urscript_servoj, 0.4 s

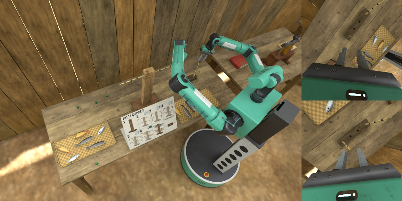R joints 78 49 -61 104 -87 93 -86, 592 -211 261, 9 31 -95, 63 72 29, 30. L joints 117 16 -112 74 -49 76 -27, 655 9 316, -7 -24 -97, -97 -22 12, 30. Torso joints 582. Base. Camera 59 1021 1481, 35 -42 -84, -69 -72 8
servoj([1.3537, 0.8494, -1.0691, 1.8197, -1.5184, 1.6215, -1.4978]) # right
rq_move(186) # right
servoj([2.0342, 0.2715, -1.9632, 1.2936, -0.8618, 1.3192, -0.4636]) # left
rq_move(186) # left
set_torso([0.582])
set_base([0.000, 0.000, 0.0000])

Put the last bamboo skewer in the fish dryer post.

servoj([1.4690, 0.7366, -1.2202, 1.7558, -1.5842, 1.8070, -1.4635]) # right
servoj([2.0515, 0.1022, -2.0904, 1.2983, -0.9363, 1.2783, -0.1312]) # left
set_torso([0.586])
set_base([0.000, 0.000, 0.0001])
